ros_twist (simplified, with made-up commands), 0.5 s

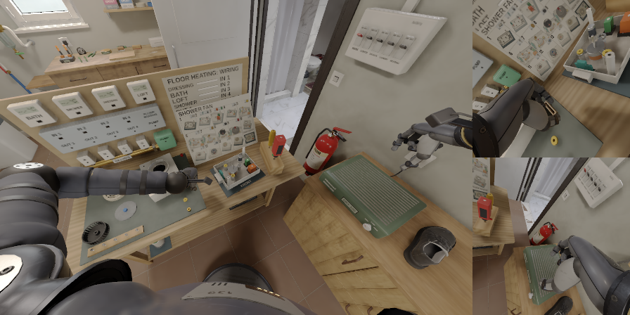R 470 -400 388, 0 0 -100, 99 -14 0, 37, tips 15 11 124, 15 82 126, 6 44 74, -10 40 66, -22 39 60. L 473 250 75, 1 1 -100, -98 -18 -1, 14, tips 15 -26 125, 15 -68 125, 7 -43 74, -10 -41 66, -22 -39 59. Base. Head 8 50. Camera 126 10 718, 64 9 -77, 14 -99 0

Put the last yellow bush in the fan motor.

right_twist: {linear: {x: 0.000, y: 0.000, z: 0.000}, angular: {x: 0.00, y: 0.00, z: 0.00}}
right_gripper: {position: 0.036}
right_thumb: {thumb_x: 0.000, thumb_y: 0.000, thumb_z: 0.000}
right_index: {index_x: 0.000, index_y: 0.000, index_z: 0.000}
right_middle: {middle_x: 0.000, middle_y: 0.000, middle_z: 0.000}
right_ring: {ring_x: 0.000, ring_y: 0.000, ring_z: 0.000}
right_little: {little_x: 0.000, little_y: 0.000, little_z: 0.000}
left_twist: {linear: {x: -0.098, y: 0.080, z: -0.023}, angular: {x: -0.02, y: 0.01, z: 0.00}}
left_gripper: {position: 0.015}
left_thumb: {thumb_x: 0.000, thumb_y: 0.000, thumb_z: 0.000}
left_index: {index_x: 0.000, index_y: 0.000, index_z: 0.000}
left_middle: {middle_x: 0.000, middle_y: 0.000, middle_z: 0.000}
left_ring: {ring_x: 0.000, ring_y: 0.000, ring_z: 0.000}
left_little: {little_x: 0.000, little_y: 0.000, little_z: 0.000}
cmd_vel: {linear: {x: 0.000, y: 0.000}, angular: {z: 0.000}}
head: {pan: 0.00, tilt: 0.00}
